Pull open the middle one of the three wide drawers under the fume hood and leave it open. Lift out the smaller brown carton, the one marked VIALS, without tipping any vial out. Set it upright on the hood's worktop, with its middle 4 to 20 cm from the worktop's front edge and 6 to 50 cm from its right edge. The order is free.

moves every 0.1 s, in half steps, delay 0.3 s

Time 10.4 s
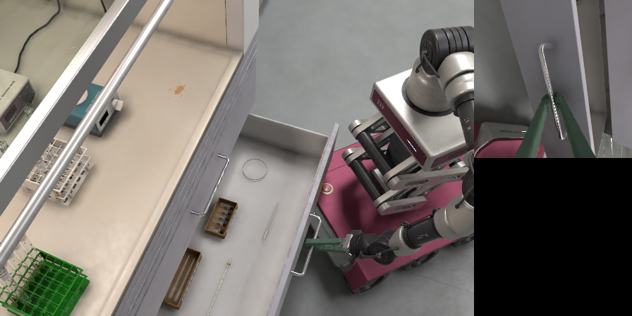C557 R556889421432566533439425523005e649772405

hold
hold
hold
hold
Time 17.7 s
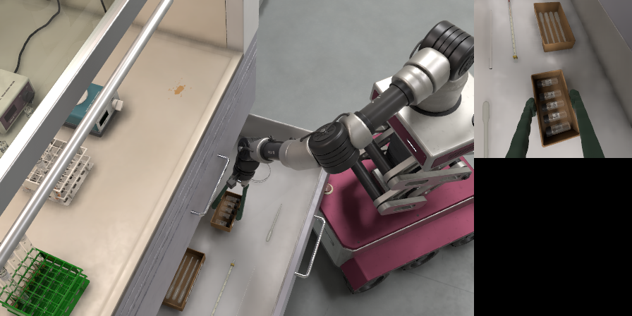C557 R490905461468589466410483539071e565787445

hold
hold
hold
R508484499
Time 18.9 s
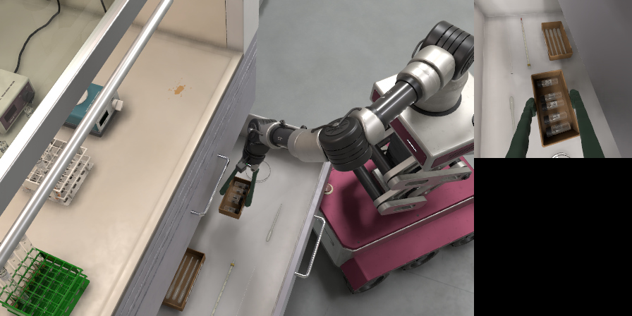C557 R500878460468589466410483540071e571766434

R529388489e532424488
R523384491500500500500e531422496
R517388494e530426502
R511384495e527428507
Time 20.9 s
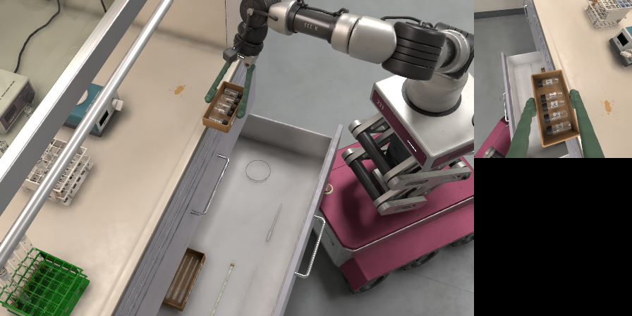C557 R487770464467589469412483545071e587705449

R411534540500504504500
R434546530498504504500
R459552519
R483542508
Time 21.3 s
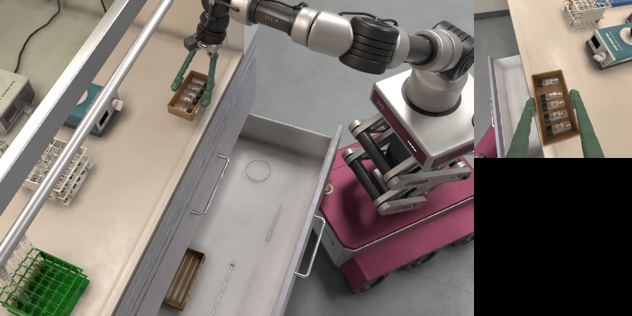C557 R466772473466589470413483547071e568715462

R498528502
R504514502
hold
hold
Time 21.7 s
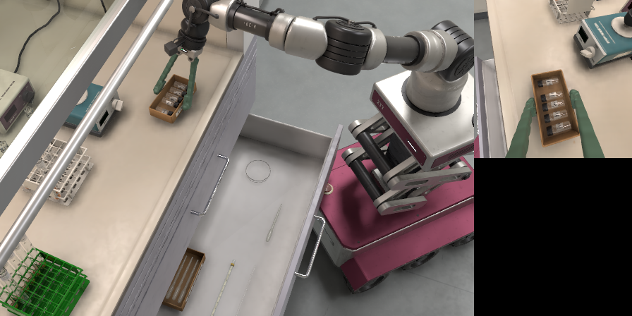C557 R457782476465588469414483548071e563721465

R504502500500500498521
hold
R504502500500500500500
hold
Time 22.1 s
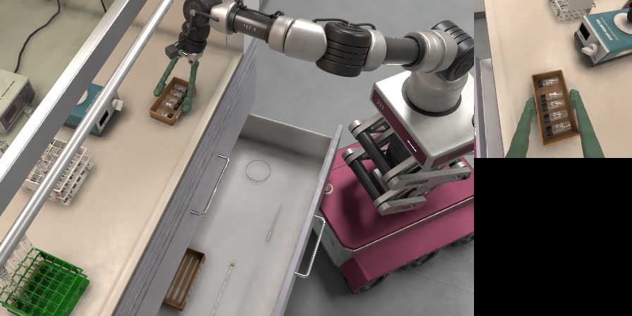C557 R457783476465588469414483549071e563721465

R504496500
R505488505
R511476509500500500503e485520508
R522454515
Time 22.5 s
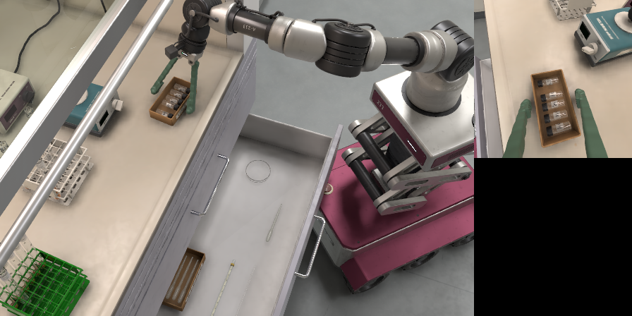C557 R458783476465588469414483549092e563721465

R536440516500500500503
R557436511
R579442497
R591454483502500500500
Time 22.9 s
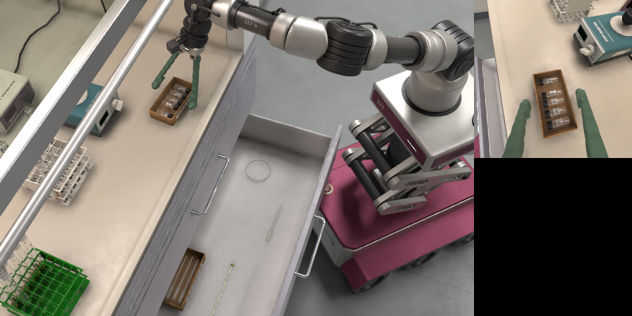C557 R460777478465588469414483549096e566716465

R593466477
R589472477
R579476479e541492465
R556482487
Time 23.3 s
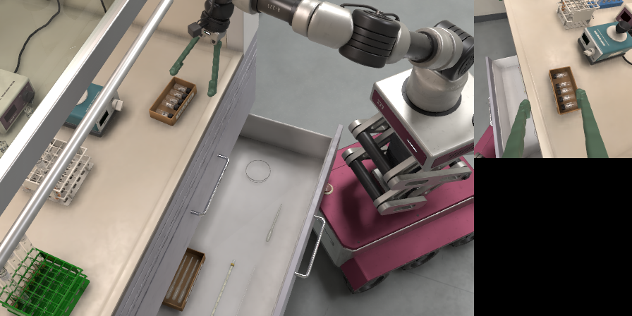C557 R477766477464588469415482549096e581704456

R537490490
R519496496
hold
hold
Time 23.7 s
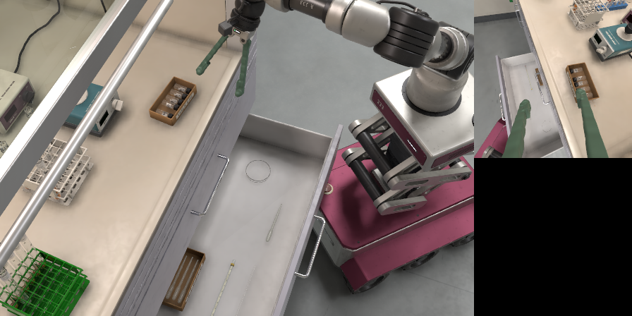C557 R491762473464588469415482549096e592699451

hold
R504496500
hold
hold
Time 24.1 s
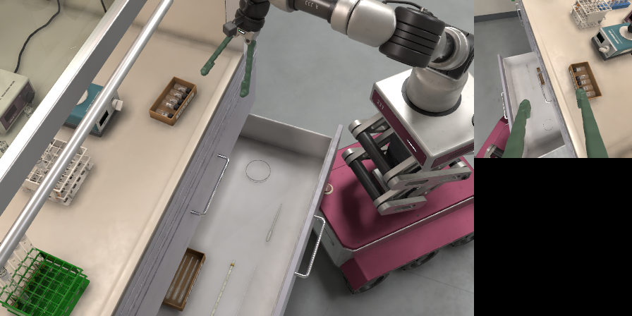C557 R492762473465589469414483549096e593699451

R504494498
hold
hold
hold
hold
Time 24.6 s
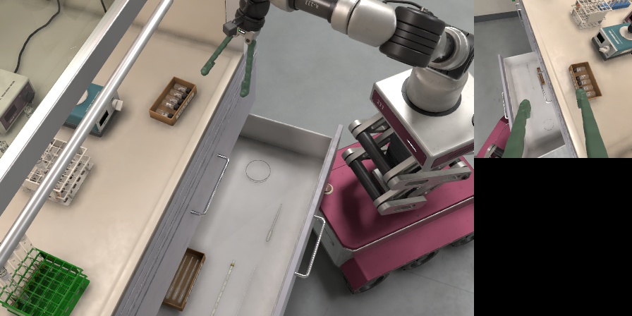C557 R492762472465589469414483549096e593698451

hold
hold
hold
hold
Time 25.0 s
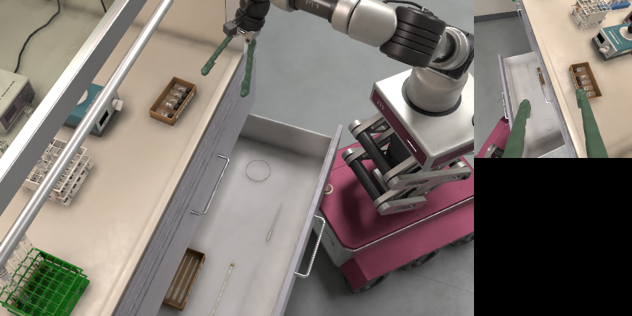C557 R492762472465589469414483549096e593698451

hold
hold
hold
hold
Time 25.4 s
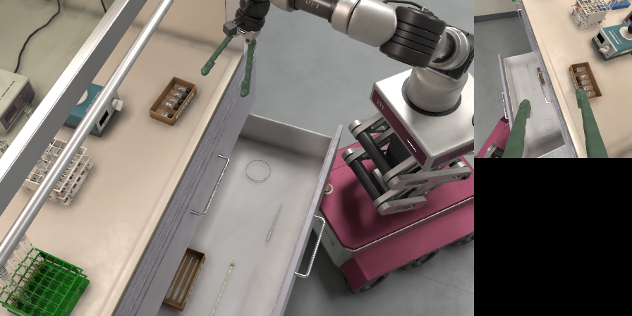C557 R492762472465589469414483549096e593698451

done
